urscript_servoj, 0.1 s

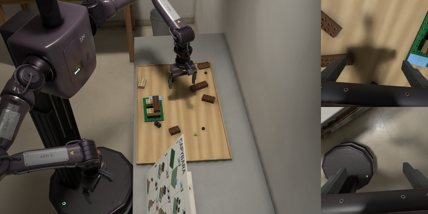R joints 52 77 -83 124 -69 -23 132, 306 -298 68, 0 0 -100, 0 -100 0, 110. L joints 98 65 -122 102 -65 -2 -107, 430 350 104, -1 -1 -100, -80 -61 1, 110. Torso joints 781. Base. Camera 824 -846 1286, -27 63 -73, 93 37 -3
servoj([0.9115, 1.3441, -1.4490, 2.1601, -1.1979, -0.4005, 2.3018]) # right
rq_move(0) # right
servoj([1.7102, 1.1418, -2.1343, 1.7879, -1.1296, -0.0280, -1.8698]) # left
rq_move(0) # left
set_torso([0.781])
set_base([0.000, 0.000, 0.0000])

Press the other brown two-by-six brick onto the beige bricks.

servoj([1.6601, 1.1099, -2.1365, 1.5948, -1.0842, 0.0243, -1.9415]) # left
